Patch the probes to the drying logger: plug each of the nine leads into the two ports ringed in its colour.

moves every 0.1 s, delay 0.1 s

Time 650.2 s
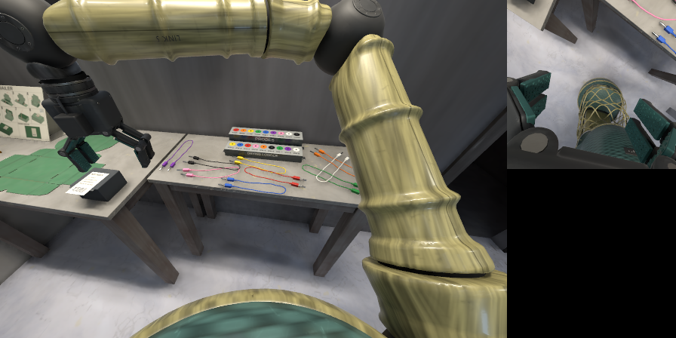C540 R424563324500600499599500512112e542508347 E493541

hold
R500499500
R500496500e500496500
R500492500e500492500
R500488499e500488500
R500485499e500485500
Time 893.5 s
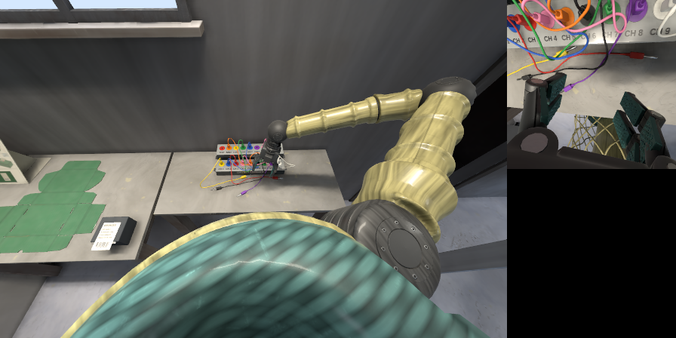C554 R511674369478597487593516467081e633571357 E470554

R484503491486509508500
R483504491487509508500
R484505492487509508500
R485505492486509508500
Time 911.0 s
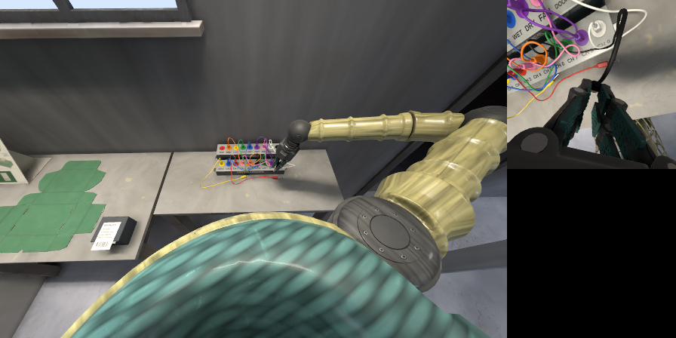C554 R531667375480598508577520440013e652578334 E470554

R507485546512492486500
R504490549512492486500
R501496550513492487500
R499503550513492487500e477505526
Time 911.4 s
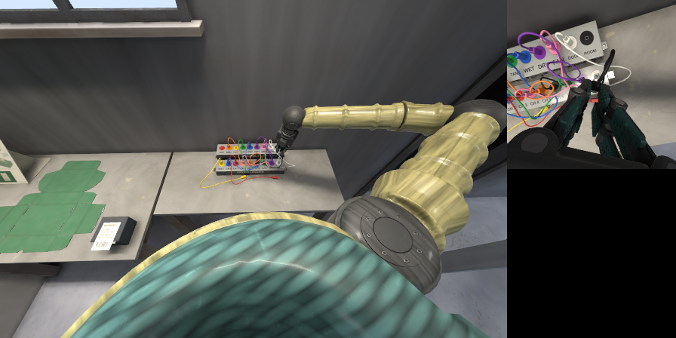C554 R535661395498597523587513452013e647578342 E470554

R498514546513492487500e476508526
R498524540512492487500e476510525
R498529526510494490500
R498528512507496494500
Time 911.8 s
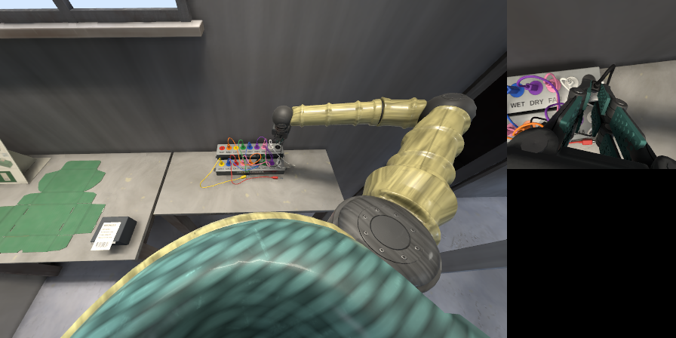C554 R535667414512591540593503465013e637580353 E470554

R499516503503498497500
R500506500501499499500
hold
hold
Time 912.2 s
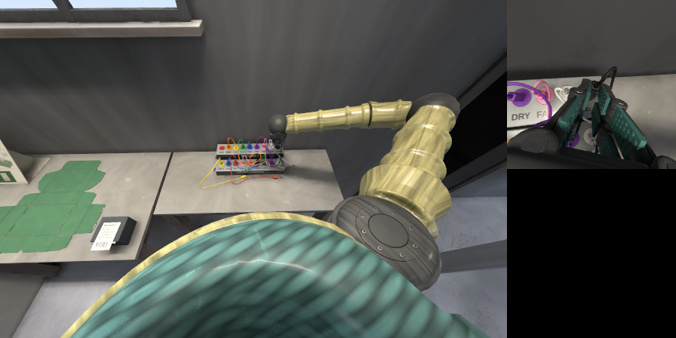C554 R535674418515588546595500468013e634583356 E470554

hold
R499500499
R499505499
R498510499
R498513500
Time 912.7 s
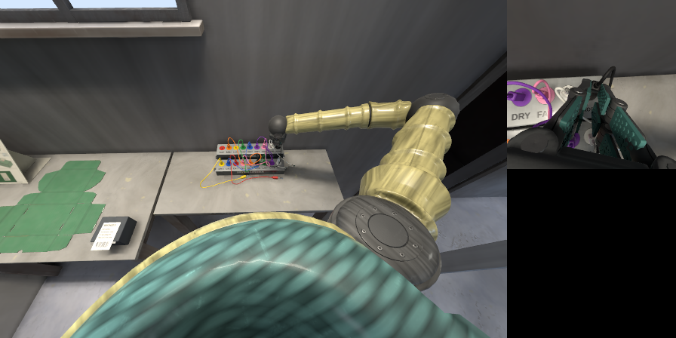C554 R535675418515588546595500468013e633583356 E470554

R499512500
R501509499499500500500
hold
hold
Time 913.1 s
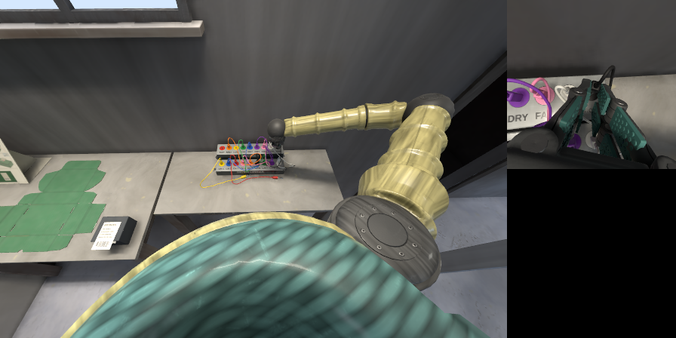C554 R534678418516587548595500468013e632584358 E470554

R500502501
R500499500499500500500
R500500500495500502500
R500501500489500503500
